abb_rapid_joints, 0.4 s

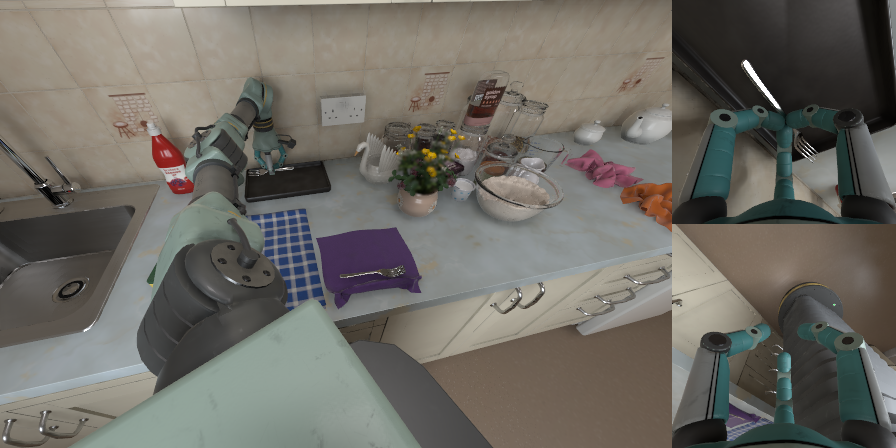R joints 86 43 -72 133 145 -129 -42, 356 -171 1020, 0 0 -100, -100 0 0, 37, tips 0 -26 147, 23 13 146, -24 14 147. L joints 47 77 -24 39 -155 120 159, 311 788 943, 1 1 -100, -43 -90 -1, 2, tips 0 11 132, 7 -4 131, -7 -4 131. Torso joints 375. Base. Head 55 45. Camera 71 69 1413, 40 58 -71, 82 -57 0
T_ROB_R: MoveAbsJ [86.3,42.6,-72.1,133.4,145.0,-129.3,-42.2], vmax, fine, tool0;
T_ROB_R: g_MoveTo 37.5;
T_ROB_R: Set_thumb [0.0,-26.4,146.5];
T_ROB_R: Set_index [23.0,13.4,146.3];
T_ROB_R: Set_middle [-23.5,13.7,146.6];
T_ROB_L: MoveAbsJ [47.5,77.1,-24.4,39.4,-155.0,119.9,159.5], vmax, fine, tool0;
T_ROB_L: g_MoveTo 2.3;
T_ROB_L: Set_thumb [0.0,11.4,132.4];
T_ROB_L: Set_index [7.2,-4.1,130.9];
T_ROB_L: Set_middle [-6.9,-3.6,131.0];
Set_torso [375.4];
Set_base [0.0,0.0,0.0];
Set_head [55.0,44.9];

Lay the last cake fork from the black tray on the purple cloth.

T_ROB_R: MoveAbsJ [86.3,42.7,-72.1,133.4,145.0,-129.3,-42.3], vmax, fine, tool0;
T_ROB_R: g_MoveTo 37.1;
T_ROB_R: Set_thumb [0.0,-26.1,146.4];
T_ROB_R: Set_index [23.6,13.9,146.8];
T_ROB_R: Set_middle [-23.5,13.5,146.7];
T_ROB_L: MoveAbsJ [23.7,87.3,-18.4,59.1,-132.0,113.7,172.2], vmax, fine, tool0;
T_ROB_L: g_MoveTo 0.0;
T_ROB_L: Set_thumb [0.0,8.0,130.0];
T_ROB_L: Set_index [3.3,-1.9,128.7];
T_ROB_L: Set_middle [-3.0,-2.2,128.4];
Set_head [54.9,44.9];
